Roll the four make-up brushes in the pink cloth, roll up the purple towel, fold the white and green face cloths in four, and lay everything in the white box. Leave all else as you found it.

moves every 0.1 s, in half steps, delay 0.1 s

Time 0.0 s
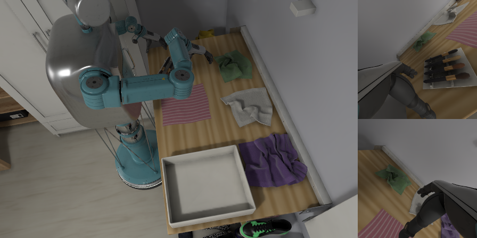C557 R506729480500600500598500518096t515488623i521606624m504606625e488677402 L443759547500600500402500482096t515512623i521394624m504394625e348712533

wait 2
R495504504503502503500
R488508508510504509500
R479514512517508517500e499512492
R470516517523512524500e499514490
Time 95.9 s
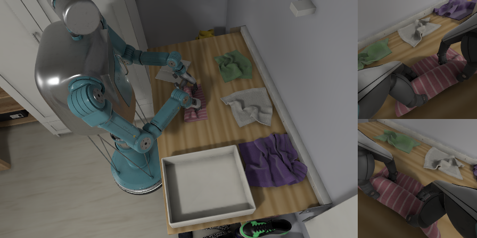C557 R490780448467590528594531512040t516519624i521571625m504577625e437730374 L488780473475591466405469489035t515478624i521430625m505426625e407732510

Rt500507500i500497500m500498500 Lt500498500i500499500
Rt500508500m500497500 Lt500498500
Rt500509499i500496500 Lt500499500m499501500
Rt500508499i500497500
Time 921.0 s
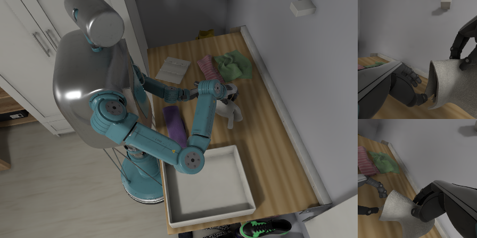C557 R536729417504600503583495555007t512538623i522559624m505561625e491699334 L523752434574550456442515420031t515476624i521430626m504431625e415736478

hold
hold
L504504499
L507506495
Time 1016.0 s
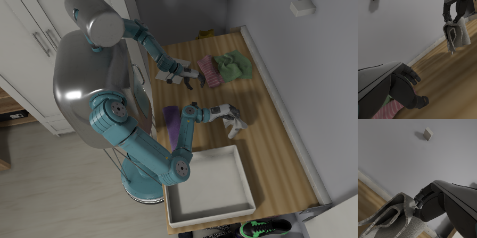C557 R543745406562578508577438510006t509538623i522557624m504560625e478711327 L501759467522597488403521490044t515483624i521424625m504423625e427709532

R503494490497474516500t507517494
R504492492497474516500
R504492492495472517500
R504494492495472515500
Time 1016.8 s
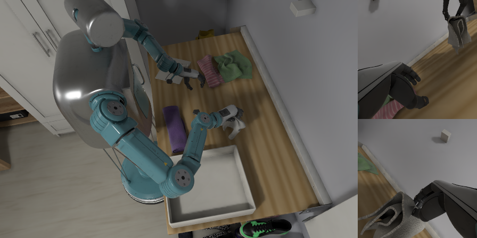C557 R543743403538590521578457545006t512537624i522557624m504559625e482694314 L501760467522597488403521490044t515483624i521424625m504423625e427709532

R502494493491472512500e521446488
R504496492489472510500
R504496494489472510500
R501496496488472508500
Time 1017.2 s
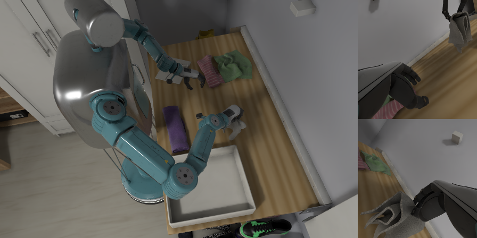C557 R543743402526594521570467563006t513537624i522557624m504558625e486683313 L501760467522597488403521490044t515483624i521424625m504423625e427710532

R501496496488472508500
R500498494486472507500t504519493
R499498496487472507500
R497498497487472505500i499490497
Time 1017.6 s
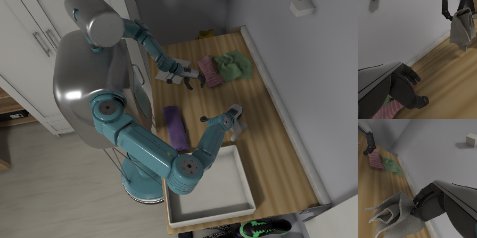C557 R543742401517597516555477580006t514537624i522557624m504558624e492670315 L501760467522597488403521490044t515483624i521424625m504423625e427710532

R499498496487472505500
R497498499489476504500e534416554
R501498496490484501500m500495498
R501500496
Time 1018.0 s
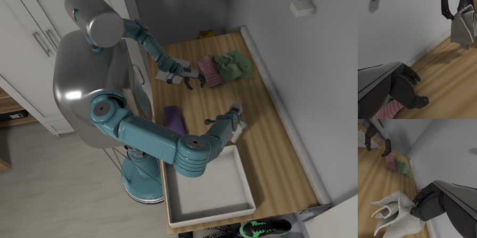C557 R542742400513598512542484589006t515537624i522558625m504557624e498654324 L501760467522597488403521490044t515483624i521424625m504423625e427710532

Ri499489496
hold
hold
hold
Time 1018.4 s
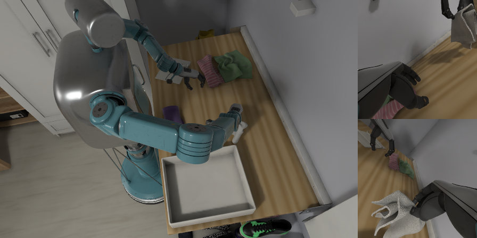C557 R543742399513599510541486590006t515537624i522558625m504557624e498651327 L501760467522597488403521490044t515483624i521424625m504423625e427710532

hold
hold
hold
hold
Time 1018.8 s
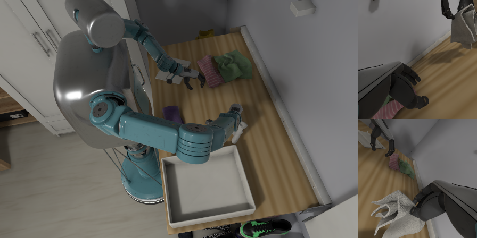C557 R543742399513599510541486590006t515537624i522558625m504557624e498651327 L501760467522597488403521490044t515483624i521424625m504423625e427710532

hold
hold
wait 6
Re495514487
R498500501e492530477 Le500498500
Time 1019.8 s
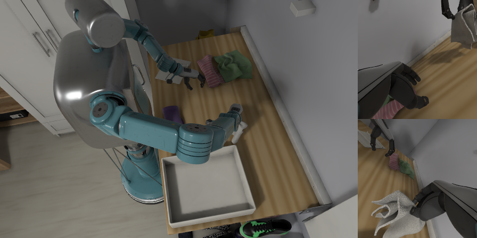C557 R543742400513599510541486590006t515537624i522558625m504557624e498652326 L501760467522597488403521490044t515483624i521424625m504423625e427710532

Re485548465
Rt502519493e483552466
Re484550472
Re482554474
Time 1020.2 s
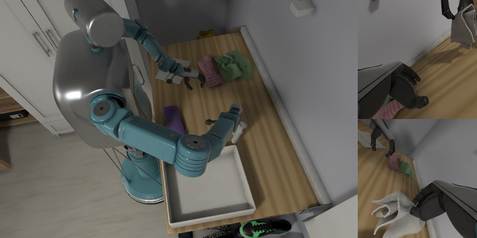C557 R542742400512599510541486590005t515537624i522558625m504557624e495662320 L501760467522597488403521490044t515483624i521424625m504423625e427709532

Re484548480
Re483548483
R500500500e482550485
Re481552488
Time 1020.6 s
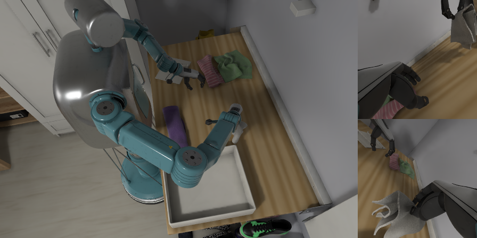C557 R542742399512599510541486590005t515537624i522558625m504557624e492672316 L501760467522597488403521490044t515483624i521424625m504423625e427709532

Re482550492
Re484548497
Re482548498
Re482548502
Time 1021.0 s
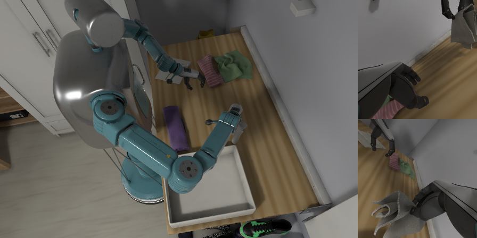C557 R542742399512599510541486590005t515537624i522558625m504557624e488682315 L501760467522597488403521490044t515483624i521424625m504423625e427709532

Re484542504
R500500500499500498500
hold
hold
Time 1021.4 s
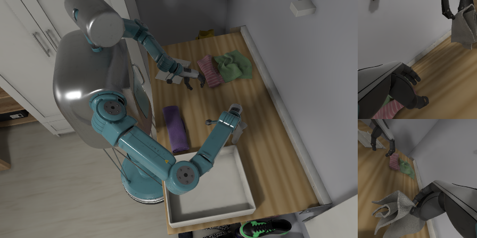C557 R542742399513599510540486590005t515537624i522558625m504557624e486688315 L501760467522597488403521490044t515483624i521424625m504423625e427709532

hold
hold
hold
hold
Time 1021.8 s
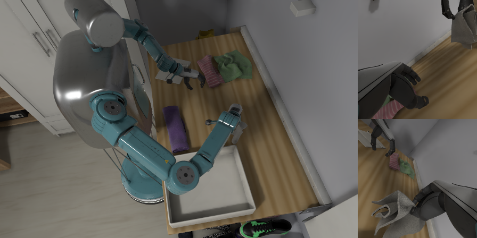C557 R542742399513599510541486590005t515537624i522558625m504557624e486688315 L501760467522597488403521490044t515483624i521424625m504423625e427709532

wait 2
R508506497498496501500
R513512493498492501500
R518520491496488499500
R521528493495486498500
